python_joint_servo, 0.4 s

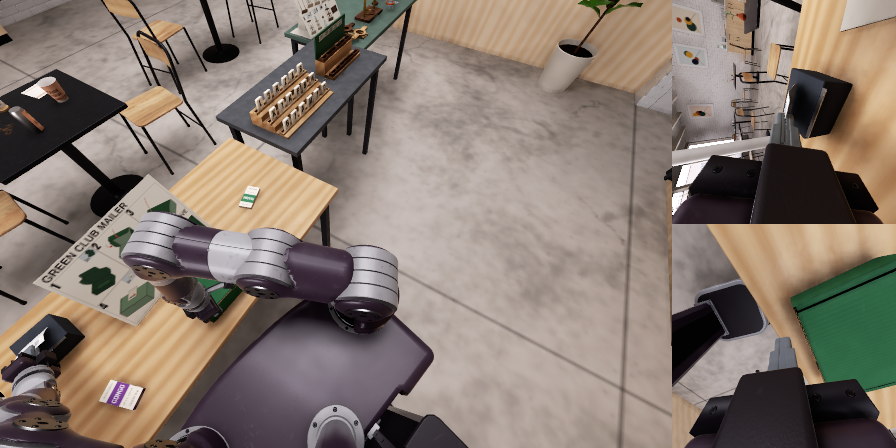R joints -38 77 -7 95 -1 16 -48, 393 70 896, 0 -1 -100, 100 -6 0, 0. L joints 34 82 40 21 -39 -33 -66, 643 488 925, 88 18 -43, -42 -9 -90, 0. Torso joints 890. Base. Camera -8 -45 1751, 36 -37 -86, -71 -71 0
right.servo_j([-0.662, 1.342, -0.123, 1.653, -0.015, 0.276, -0.830])
right.gripper.move(0.000)
left.servo_j([0.588, 1.434, 0.702, 0.370, -0.675, -0.569, -1.147])
left.gripper.move(0.000)
torso.move(0.890)
base.move(0.000, 0.000, 0.000)

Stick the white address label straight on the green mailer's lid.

right.servo_j([-0.662, 1.342, -0.123, 1.652, -0.015, 0.276, -0.830])
right.gripper.move(0.001)
left.servo_j([0.609, 1.012, 1.166, 0.557, -0.536, -0.759, -1.344])
